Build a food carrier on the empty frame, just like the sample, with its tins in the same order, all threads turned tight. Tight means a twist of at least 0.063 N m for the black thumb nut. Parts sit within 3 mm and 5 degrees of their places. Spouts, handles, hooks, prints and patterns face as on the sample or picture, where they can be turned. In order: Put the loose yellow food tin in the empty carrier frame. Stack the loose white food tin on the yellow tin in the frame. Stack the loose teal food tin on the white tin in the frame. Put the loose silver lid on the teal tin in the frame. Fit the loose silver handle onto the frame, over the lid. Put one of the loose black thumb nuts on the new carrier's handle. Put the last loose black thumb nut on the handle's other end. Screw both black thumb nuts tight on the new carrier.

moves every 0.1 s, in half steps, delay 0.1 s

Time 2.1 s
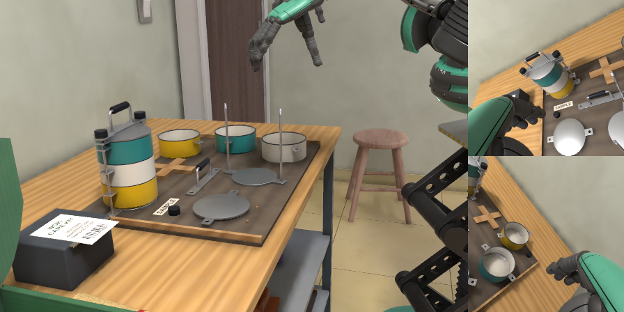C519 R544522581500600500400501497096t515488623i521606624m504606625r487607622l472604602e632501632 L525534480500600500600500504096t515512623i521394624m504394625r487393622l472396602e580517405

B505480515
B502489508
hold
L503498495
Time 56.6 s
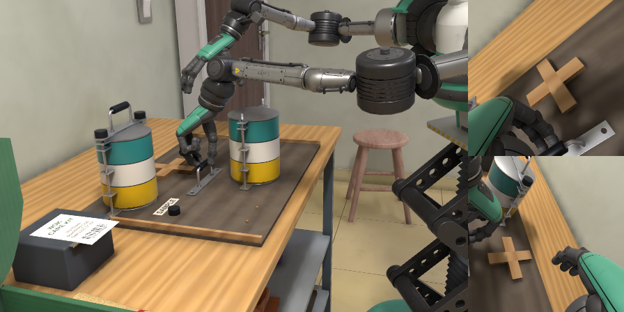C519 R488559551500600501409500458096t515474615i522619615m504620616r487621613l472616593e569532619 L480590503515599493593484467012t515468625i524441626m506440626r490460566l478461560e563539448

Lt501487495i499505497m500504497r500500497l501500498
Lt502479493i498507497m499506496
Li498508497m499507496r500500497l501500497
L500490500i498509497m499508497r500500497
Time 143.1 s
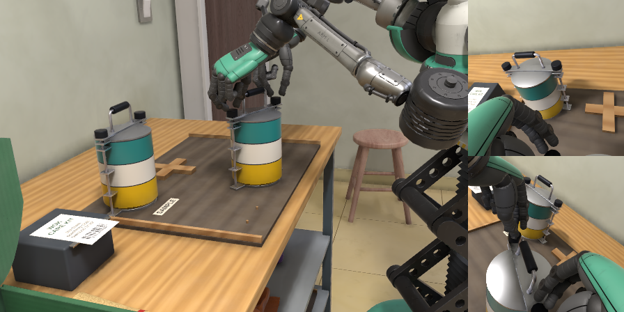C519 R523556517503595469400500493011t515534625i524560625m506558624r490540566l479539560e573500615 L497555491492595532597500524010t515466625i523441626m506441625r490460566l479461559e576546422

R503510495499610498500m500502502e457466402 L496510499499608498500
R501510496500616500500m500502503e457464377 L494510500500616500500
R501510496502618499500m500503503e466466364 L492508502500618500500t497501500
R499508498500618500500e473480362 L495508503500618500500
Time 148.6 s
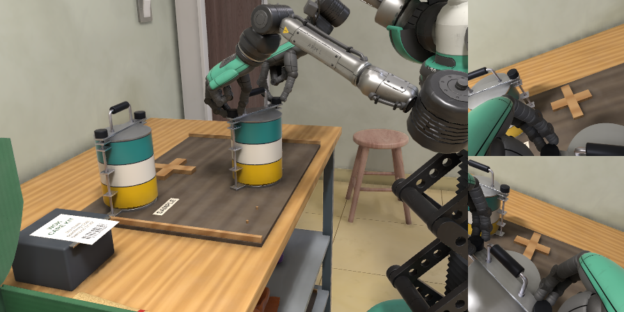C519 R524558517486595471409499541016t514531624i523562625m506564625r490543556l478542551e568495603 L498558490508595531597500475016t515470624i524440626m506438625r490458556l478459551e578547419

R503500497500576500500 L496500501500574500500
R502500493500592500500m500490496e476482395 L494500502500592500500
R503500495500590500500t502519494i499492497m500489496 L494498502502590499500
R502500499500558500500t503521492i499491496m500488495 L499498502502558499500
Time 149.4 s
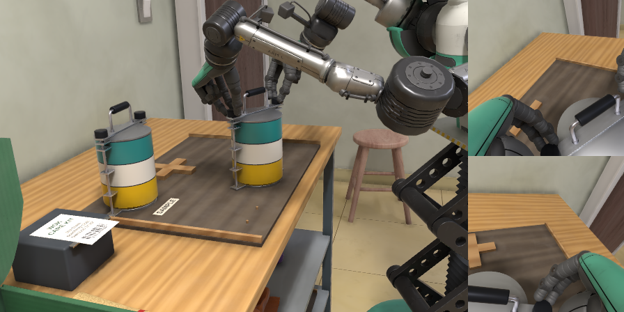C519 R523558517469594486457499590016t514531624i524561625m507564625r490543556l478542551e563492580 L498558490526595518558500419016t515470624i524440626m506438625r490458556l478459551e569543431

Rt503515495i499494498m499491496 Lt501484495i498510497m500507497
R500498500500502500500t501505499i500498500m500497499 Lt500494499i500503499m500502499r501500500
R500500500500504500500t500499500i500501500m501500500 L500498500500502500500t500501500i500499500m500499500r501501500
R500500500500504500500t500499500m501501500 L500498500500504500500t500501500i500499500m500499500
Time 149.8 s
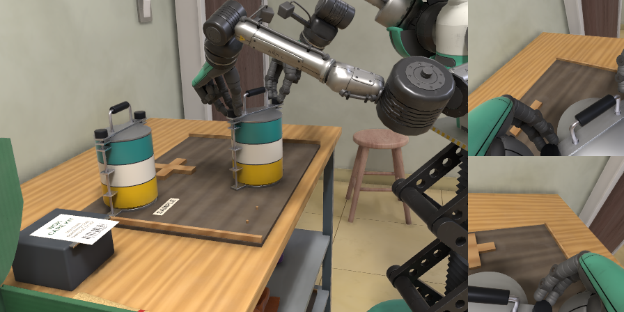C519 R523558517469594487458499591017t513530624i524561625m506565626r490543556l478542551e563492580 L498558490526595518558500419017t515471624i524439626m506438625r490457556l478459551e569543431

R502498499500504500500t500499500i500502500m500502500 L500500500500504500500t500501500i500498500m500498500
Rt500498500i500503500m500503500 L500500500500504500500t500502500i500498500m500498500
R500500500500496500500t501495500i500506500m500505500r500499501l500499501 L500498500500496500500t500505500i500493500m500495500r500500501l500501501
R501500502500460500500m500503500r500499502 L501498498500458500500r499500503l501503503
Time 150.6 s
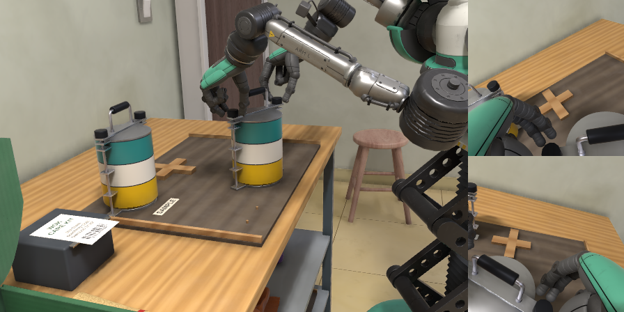C519 R524558517481595474417499556030t514524624i524568625m507570626r490541561l479540555e565493594 L498558490513595529591500460030t515476624i524431626m506431625r490460562l478461556e576546422

R497500505498412501500l500499504e533536593 L504500501502412499500r500500502
R497500503498444501500 L502498499502444499500r500500502l500499503
Rr500500501 L500498500500478500500
R499500498500496500500 Ll501500501
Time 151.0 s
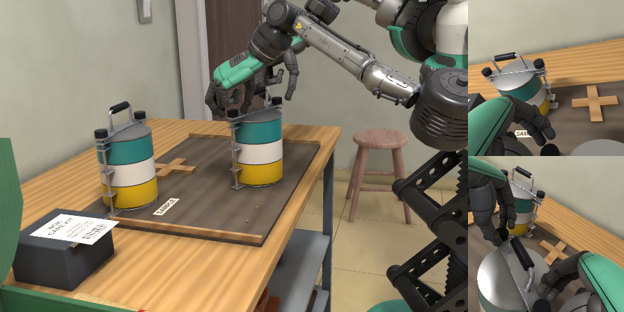C519 R525558517497595468400500508030t515524624i524569625m507569626r490540565l478539559e571499612 L498558490497595532600500509030t515476624i523431625m507431625r490460566l478460559e578546418

Ll501501501
hold
hold
hold
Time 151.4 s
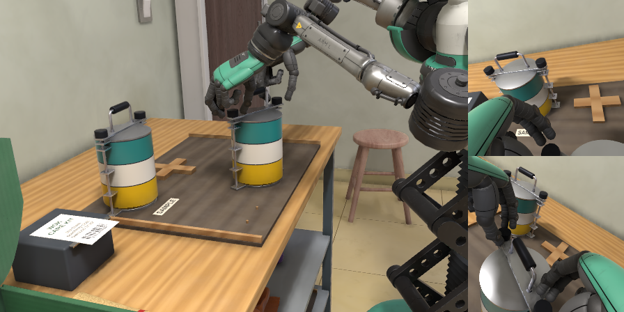C519 R524558517498595468400500508030t515524624i524569625m507569626r490540566l478539560e571499612 L498558490497595532600500510030t515476624i523431625m507431625r490460566l479461560e578546419

hold
L502500501
hold
hold
L500500500
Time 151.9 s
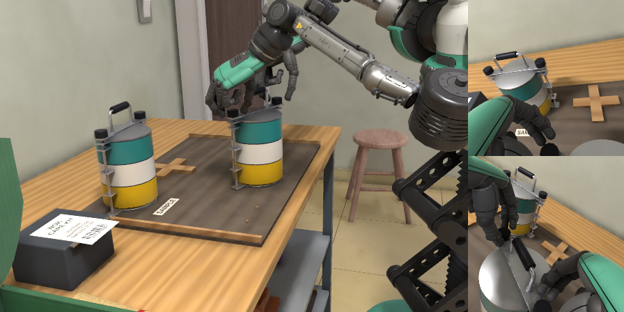C519 R524558517498595468400500508030t515524624i524569625m507569626r490540566l478539560e571499612 L498558491497595532600500510030t515476624i523431625m507431625r490460566l479461560e578546419

hold
Rt500506500i500496501m500494500 Lt500495500i500504500m500506500
Rt500511500i500490501 Lt500489500i500510500m500510500
Rt500505500i500493500m500494500 Lt500496499i500501500m500502499
Rt500504500i500493499m500499499 Lt501490497i500503499m499504498r500500498l500500498
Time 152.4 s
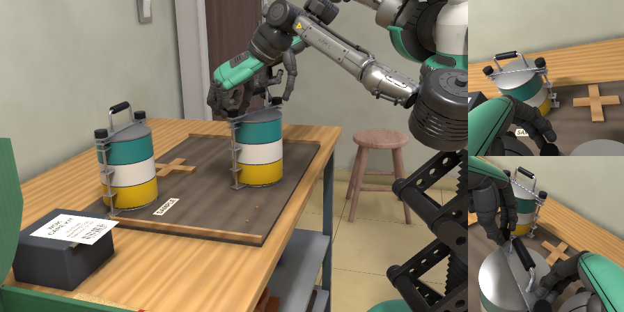C519 R524558517498595468400500508019t515530625i524563626m507566626r490540566l478539560e571499612 L498558490497595532600500510020t515471625i524437625m507436626r490460566l479461560e578546419

Rt501505498i499496498m500495498 Lt502482494i499505498m499507496r500500497
Rt502514496i498493498m499491497r500500497l501501498 Lt502478493i499509497m499510496l501500497
Rt502522492i498490496m499488495 Lt501484495i499506498m500508497r500500497
Rt502522492i498489496m499487495r500500497l501501497 Lt501486496i499505499m500507498r500500497l501499497
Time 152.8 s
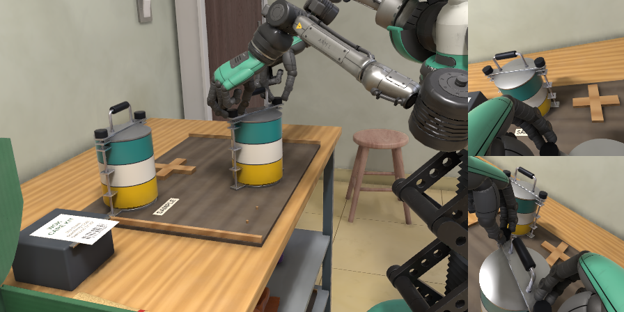C519 R524558517498595468400500508016t515531624i524561625m506565626r490540565l479539558e571499612 L498558491497595532600500510017t515468624i524437624m506436624r490460563l479461557e578546419

R502500499500522500500t502522492r500500497 L498498499500520500500t501484494i499506498m500508497r500500497
R504500499500558500500i498490497r500500497l500500498 L493498498502558499500t501487496i499505499m500506498r500500497l500500498
R503500497500564500500r500500497l500500498e478470433 L493498496502564499500t501486495m500507497r500500497l500500498
R501502498502536499500m500486494r500500497l500500498 L495496495502536501500t500484495i499506498m500508497l500500498
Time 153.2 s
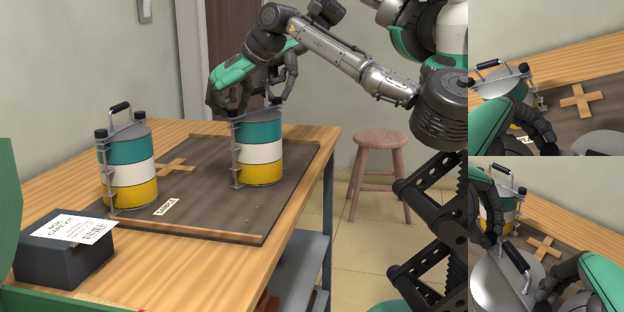C519 R524558517489594469406500533015t514532624i524560625m506565626r490540561l479540556e569497607 L498558491506595532599499484017t516469624i523437625m506437625r490460560l479460554e578546419

Lt500481494i499508498m500509497r500499498l500499498
Ri498491497m499486494r500501497l500501498 Lt500480493i499509497r500499498l500499498
Lt500479493i499509497m499510496
R502502499499522498500 L498498499500522500500r499499499l500499499
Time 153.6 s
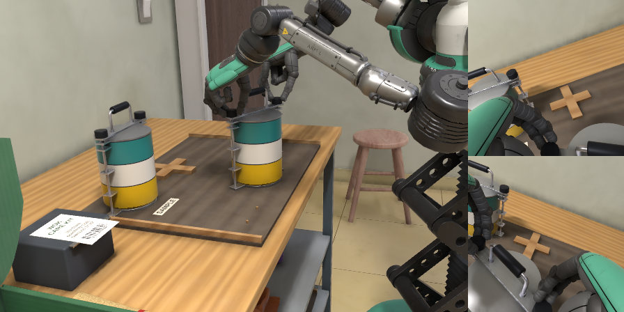C519 R524558517486595471409499542015t514532624i524559625m507565626r490541558l478541553e568495602 L498558491508595532597500475017t516468624i524437625m507437625r490459557l479459552e578546419

R503502497499562498500r500501499l500501498 L494498502498560501500
R503502495500568500500e479484421 L492498502500566500500
R501502498502538499500 L496498499502538499500t500480493i498509497r500498499
Rt510521493i498494498m499484493r499501499
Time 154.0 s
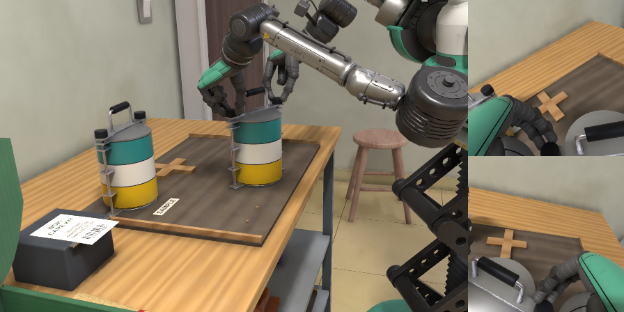C519 R524558516476594477429499570013t509533623i524557625m506566626r490542557l478542551e565493592 L497558491518595527583500444016t516468624i524437625m506437625r490459557l478458551e575546423

L500498500
L500498500500500500500
hold
R501506502499510498500t511521493i499496499m500484493r500501500 L498498501500522500500t498487496i499506499m501507498
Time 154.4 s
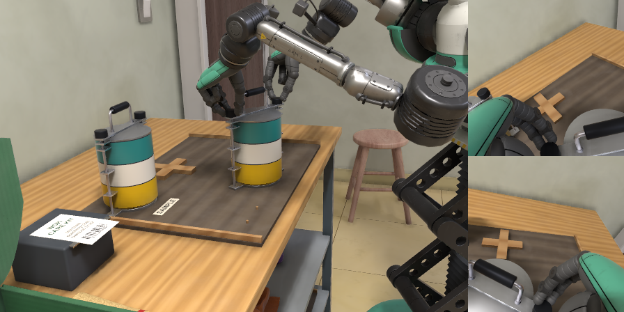C519 R524558516476594477430499571012t510533623i523556624m506565626r490542556l478542551e565492590 L497558491519595526582500442016t516468624i524437625m506437625r490457556l478458551e574546424

R501506502499526498500 L495498503498560501500t498486495i499507498
R501506502499530498500 L495498505500568500500t498483494i499508497m500509497
R501506502 L497498505500540500500t500481494i498510497m499511496
Rt512520493i499498499 Lt501480493m499511495
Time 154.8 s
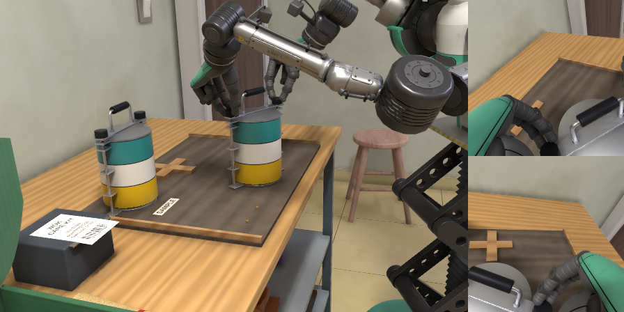C519 R524558516472594481441499581012t512533624i524555624m507566626r490543556l478542551e564492586 L497558491526595518557500418017t514468624i524437625m506436625r490457556l478458551e569543432

Rt508518493i499499499 L500498500
Ri499499499 Lm500512495
R501506502501502498500t503509498i499499500m499491497 L500498500500500500500t500490497i499505498m500506498
R501506502501504498500t500500501i500499500m500499500 Lt499500500i501500500m500500501
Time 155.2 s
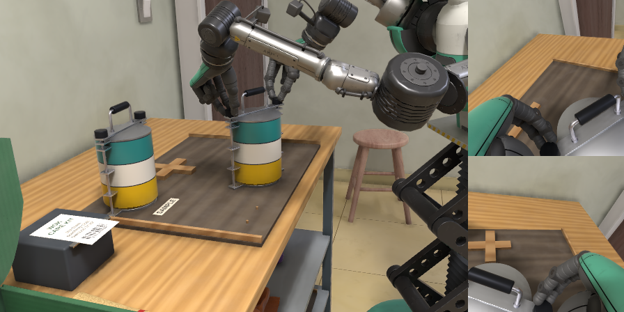C519 R524558516472594481442499581011t515534623i524555624m507566626r490543556l478542551e563492585 L497558491527595517555500417016t514468624i523437625m506436625r490457556l478458551e568542434

Rt500499500i500501500m500501500 L499500498500502500500t500501500i500499500m500499500
R501506502501504498500t500499499i500502500m500501499 L500500500500504500500t500501500i500498500m500499500
Rt500498499i500503500m500502499 Lt500502500i499498500m500498500
R501504502500504500500t500497500i500504501m500502500 L498498501500504500500t500503500i500498500m500497500
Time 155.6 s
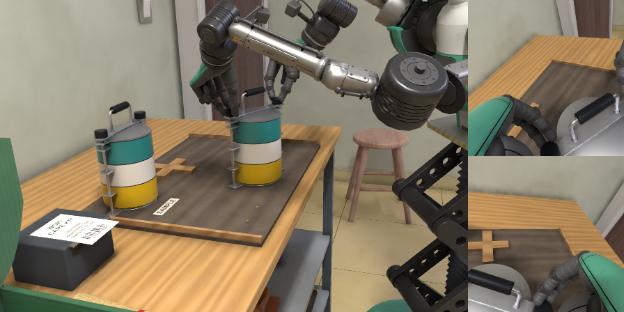C519 R524558516472594482444499583014t515532624i524555624m507568626r490543556l478542551e563492584 L497558491527595517554500416021t514470624i524435625m506434626r490457556l478458551e568542434

R501504504500484500500t500492501i501514502m500505500r500498503l500499503 L498498501500478500500t500504500i500496500m500496500
R501504504499448498500i501517502m499502499r500499503e514502558 L500500500499432498500t500503500
R499504504499422498500t500496501i501519502m499500499r500498507l501498506 L502500499499400498500t500503500i500499500m500499500r500501502l500501501e547522421
R499504504499416498500i500516502m499497499l500499503 L504500501500392500500t501502500r500502506l500501503
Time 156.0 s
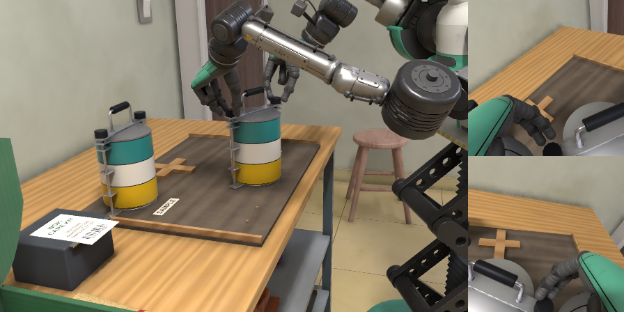C519 R524558516477594476427499568029t515525624i524566625m507572626r490542559l478541554e564492589 L496558491521595524577499436028t514474624i523431625m506430626r490457556l478458551e571544429

R497500503500416500500i499504501r500500504l500500503e529524592 L507500502500392500500r500501505l500501503
R499498502500418500500i499496500m500497500r500500502l500500502 L507500502500392500500r500501503l501501506
R499498502498432501500i500493500r500500502 L504496501502412499500i500499500r500500502
R499498502498464501500 L502498499502452499500r500500502l501501504
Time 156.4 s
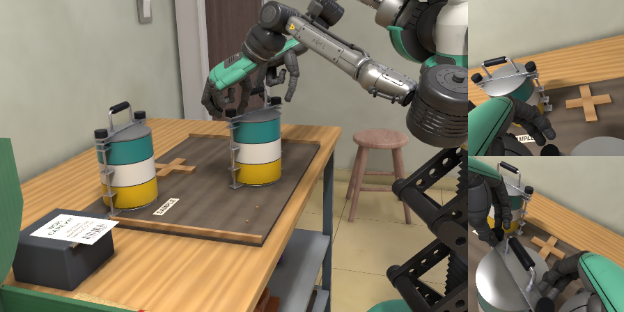C519 R525559517496595469401501515031t515525625i523573626m506570626r490541564l478540558e570497608 L497558492498595532600500508029t515475624i523432625m506430626r490459561l478460556e577545419

Rl501500501 L500500500r500500503l500500502
Rr500499501 Ll500500501
Rm501499499 Lr500500502l500500501
Rl500499501
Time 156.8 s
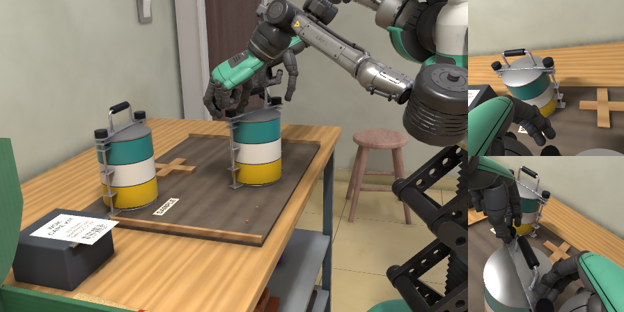C519 R525559517499595468400501506029t515525625i524569626m506569626r490540566l479540559e571500613 L496558491494594532598499521030t515475624i524431625m506430626r490459564l478460559e576544421

Rt500504500i500496500 Lt500499500i500502500m500503499r500501502
Rt500506500i500494500 Lt500493500i500507500m500506499
Rt500506499i500494499m499500500 Lt500490500i500510500m500506500
Rt500506499i500493499 Lt500499500i500505500m500505500
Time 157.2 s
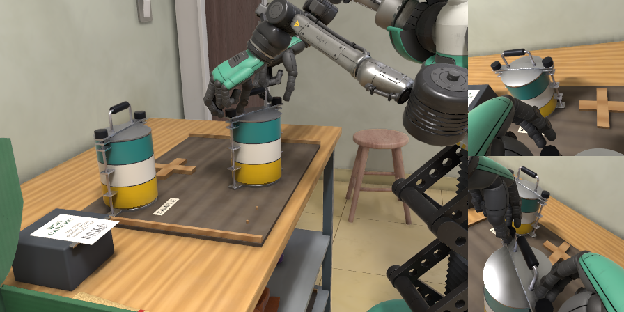C519 R525559517499595468400501506023t515529625i524565626m507569625r490540566l478539560e571500613 L496558492494595532598499521024t515473624i524435625m506434625r490460566l479461560e576544421

Rt501502499i500498499m499499500 Lt500503500i500505500m500505500
Rt501508498i499495499m500496499r500501498l501501499 Lt500495499i500503499m500502499
Rt501512496i498494498m500494498r500500497l501501497 Lt501484496i499506498m500504498r500500498l500500498
R502498499t501509498i499495499m500496499 Lt502477493i498508496m500507496r500500497
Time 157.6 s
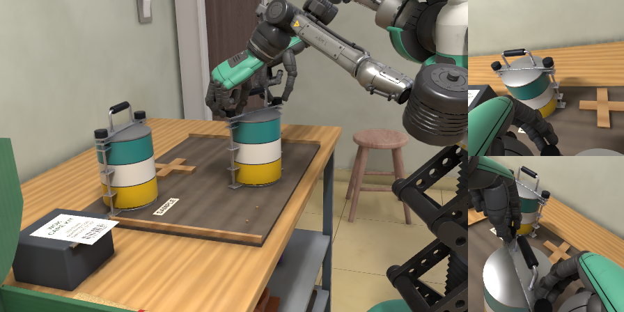C519 R525559517499595468400501506018t515532624i524563625m506567625r490540565l479539559e571500613 L496558492494595532598499521019t515473625i524439625m506438625r490460566l479461560e576544421

Rt501510497i499494498m500496499r500500497l501500497 L500500500500504500500i498509497m499509496l501500497
R499498502t502512496i499492497m500495498r500500497 L500500500498534501500r500500497
Rt502513496m500494498l500500498 L499498498498566501500t501479493i499510497m499510496r500500497l501499498
R499498502i498491498r500500497l500500498 L499498498501554502500t501478493r500500497l501500498
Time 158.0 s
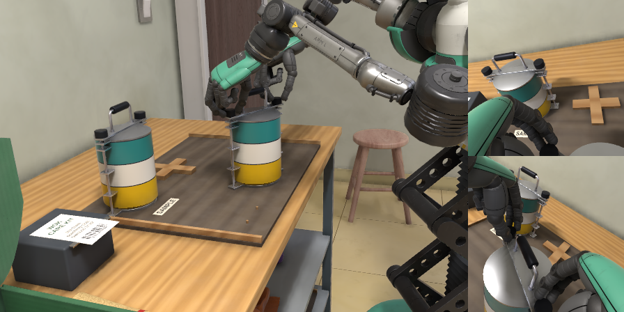C519 R525559517499595468400501506017t515533624i524563625m506567625r490540562l479540556e571500613 L497558492499595532600499504016t516470624i523440625m505438625r490460563l479461556e577544420

Ri498492498m500494498l500500498 L499498498502524501500i498511496r500500497l500500498
Rt502513496r500501497l500501498 Lr500500497l500500498
L500498500500500500500
L500498500500504500500r500499498l500499498
